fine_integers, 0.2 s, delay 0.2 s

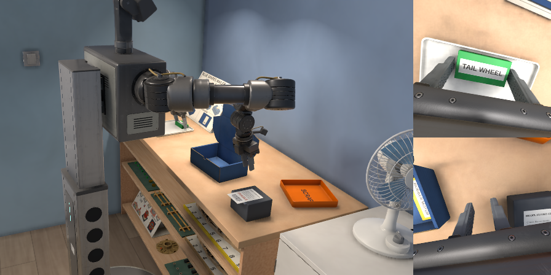R 482 -237 931, 26 0 -97, 1 -100 0, 30. L 631 583 820, 26 0 -97, 0 -100 0, 93. Base. Camera -500 -1391 1629, 52 77 -36, 84 -54 6
48200,-23746,93125,-31119,-86,-4127,3026,63085,58281,82032,-31148,-62,-4063,9324,0,0,0

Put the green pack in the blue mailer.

48201,-23742,93127,-31118,-87,-4128,3026,63042,58230,83167,-31135,-197,-4054,8201,1,0,-3
